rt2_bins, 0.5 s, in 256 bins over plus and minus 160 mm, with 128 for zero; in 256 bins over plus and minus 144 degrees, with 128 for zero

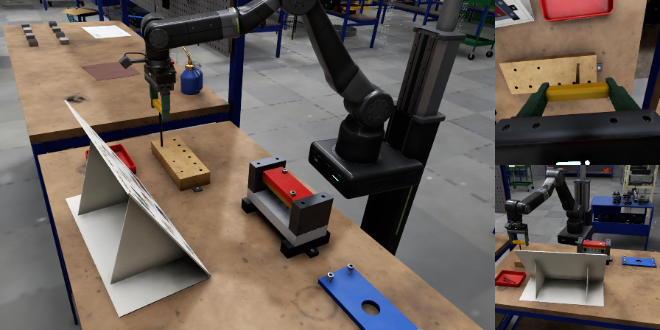R 691 -139 162, 0 0 -100, 15 -99 0, 84. Base. Camera 881 934 624, -35 -78 -51, -93 37 6

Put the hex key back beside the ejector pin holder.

0 128 128 124 128 128 128 93 128 128 128
